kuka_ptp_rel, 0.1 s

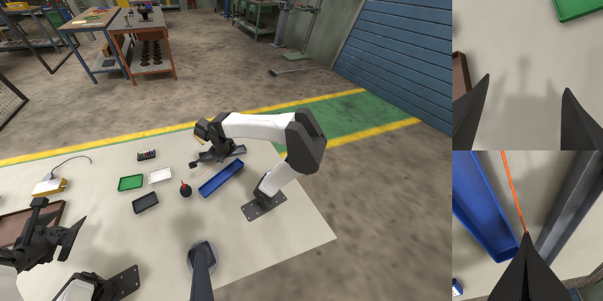R joints 28 -13 124 62 112 105, 294 -201 84, 27 -27 -92, 95 24 21, 0. L joints -41 -43 151 41 56 104, 296 330 120, 69 -15 -71, -55 -74 -38, 75. Camera -92 -37 642, 57 -31 -76, -47 -88 0

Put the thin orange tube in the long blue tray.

R: PTP_REL {A1 2.35, A2 -1.59, A3 1.98, A4 0.57, A5 0.55, A6 2.14}
